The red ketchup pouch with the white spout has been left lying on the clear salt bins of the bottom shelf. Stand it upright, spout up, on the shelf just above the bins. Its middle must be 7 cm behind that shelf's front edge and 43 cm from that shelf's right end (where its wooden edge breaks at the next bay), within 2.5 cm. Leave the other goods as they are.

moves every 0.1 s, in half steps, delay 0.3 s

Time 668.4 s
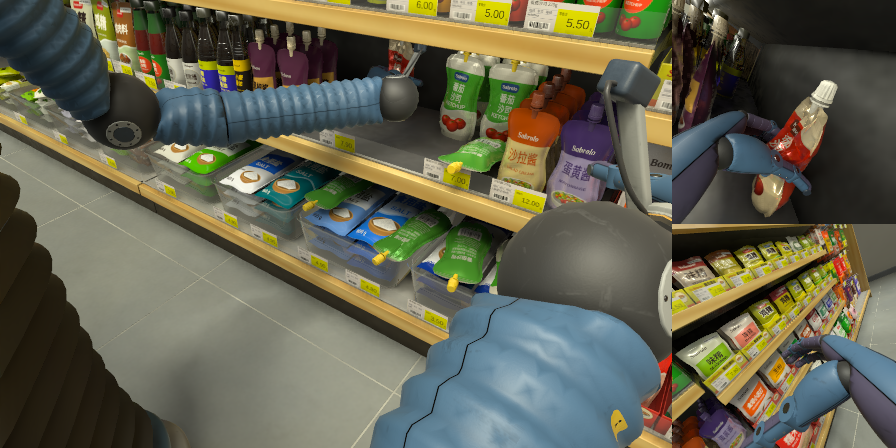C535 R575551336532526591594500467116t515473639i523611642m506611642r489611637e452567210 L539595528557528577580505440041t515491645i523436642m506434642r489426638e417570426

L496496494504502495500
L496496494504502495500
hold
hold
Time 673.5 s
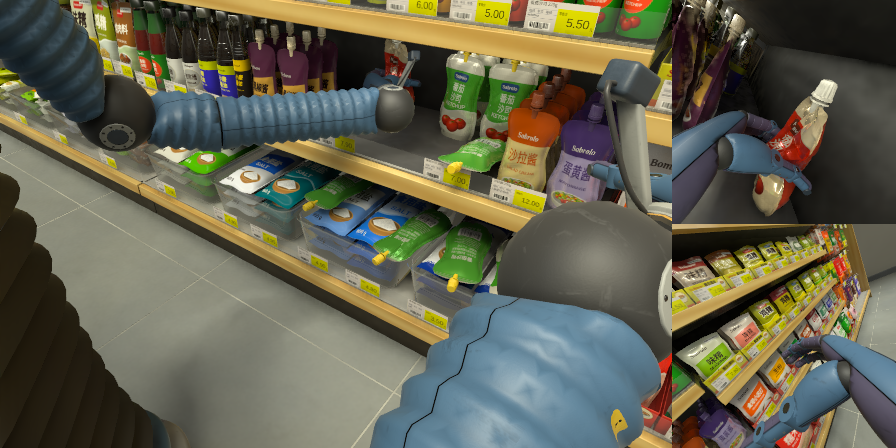C535 R575551336532526591594500467116t515473639i523611642m506611642r489611637e452567211 L538596527558520579580503440041t516491645i523436642m506434642r489426638e415570427

hold
hold
Lr500502500
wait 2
L500496500497500501500t499491501
L501496503497500503500
L501496503496500505500
L501494503496500505500
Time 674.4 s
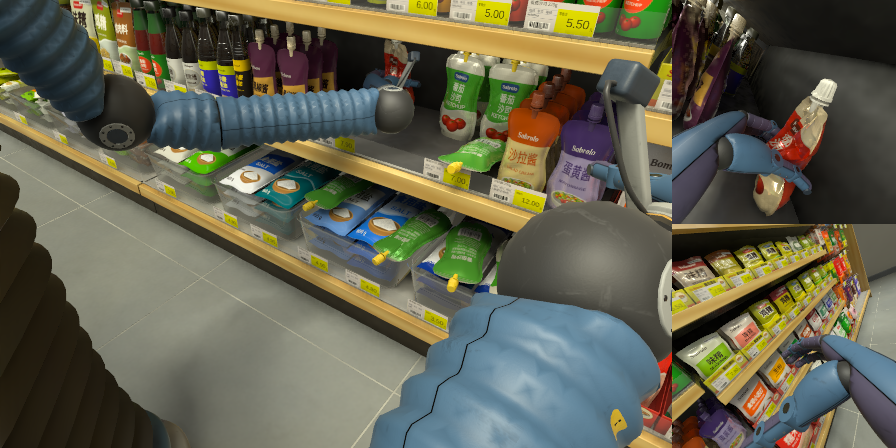C535 R575551336532526591594500467116t515473639i523611642m506611642r489611637e452567211 L538596527558521579580503440041t516491645i523436642m506434642r490426638e415570426

L501494503496500505500
L503494503496500505500
L503494503496500505500
L501494503496500505500
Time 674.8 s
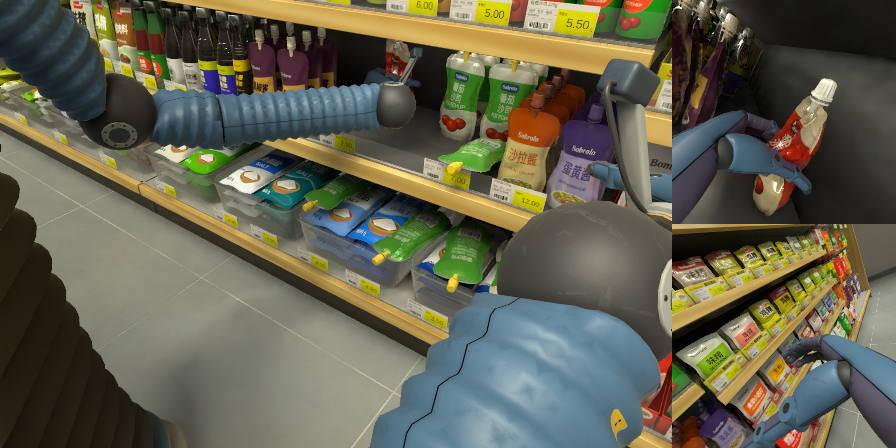C535 R575551336532526591594500467116t515473639i523611642m506611642r489611637e452567211 L539596528557526578580504440040t516490645i523436642m506434642r490426638e416570427

hold
hold
hold
hold
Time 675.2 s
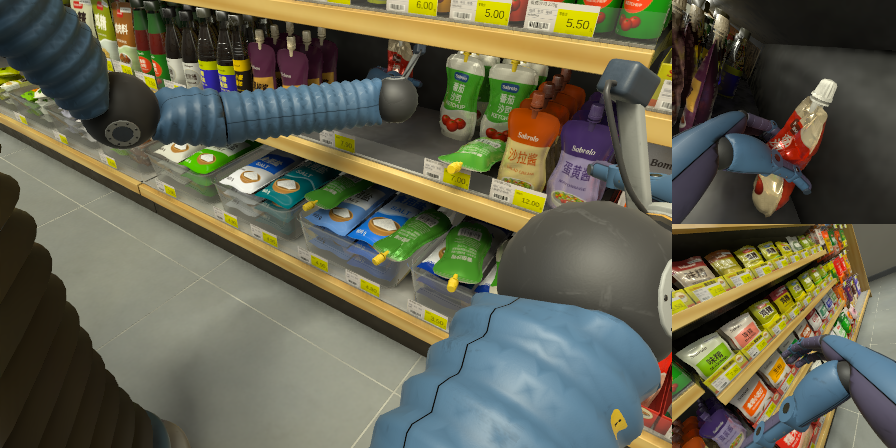C535 R575551336532526591594500467116t515473639i523611642m506611642r489611637e452567211 L539596528556530577580505440040t516490645i523436642m506434642r490426638e417569427

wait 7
L498494499501500498500
hold
L499494497502500496500
L499492497
hold
L498494499
hold
